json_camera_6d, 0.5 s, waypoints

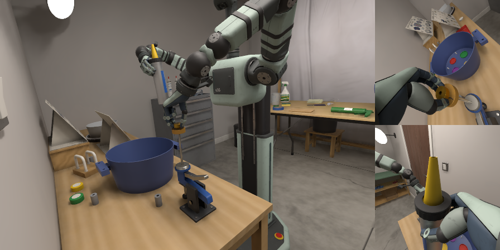R -141 -255 871, 76 63 -17, -42 27 -87, 46, tips 13 9 104, 17 67 105, 3 68 105, -11 64 102. L -33 -2 617, 10 96 25, 89 2 -46, 19, tips 10 -22 104, 20 -54 105, 5 -53 105, -8 -35 47. Base. Camera 433, -10 -97 -24
{"right": {"position": [-0.141, -0.255, 0.871], "rotation": [0.497, -0.729, -0.470, -0.421, 0.271, -0.866], "gripper": 0.046, "thumb": [0.013, 0.009, 0.104], "index": [0.017, 0.067, 0.105], "middle": [0.003, 0.068, 0.105], "ring": [-0.011, 0.064, 0.102]}, "left": {"position": [-0.033, -0.002, 0.617], "rotation": [0.447, -0.265, 0.854, 0.889, 0.025, -0.457], "gripper": 0.019, "thumb": [0.010, -0.022, 0.104], "index": [0.020, -0.054, 0.105], "middle": [0.005, -0.053, 0.105], "ring": [-0.008, -0.035, 0.047]}, "base": [0.000, 0.000, 0.000]}

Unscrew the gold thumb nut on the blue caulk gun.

{"right": {"position": [-0.141, -0.255, 0.871], "rotation": [0.497, -0.730, -0.469, -0.421, 0.270, -0.866], "gripper": 0.031, "thumb": [0.014, 0.032, 0.100], "index": [0.017, 0.055, 0.103], "middle": [0.003, 0.060, 0.103], "ring": [-0.011, 0.062, 0.101]}, "left": {"position": [-0.031, -0.004, 0.618], "rotation": [-0.579, -0.139, 0.804, 0.809, -0.224, 0.544], "gripper": 0.004, "thumb": [0.018, -0.043, 0.097], "index": [0.018, -0.043, 0.101], "middle": [0.005, -0.045, 0.101], "ring": [-0.008, -0.036, 0.046]}, "base": [0.000, 0.000, 0.000]}
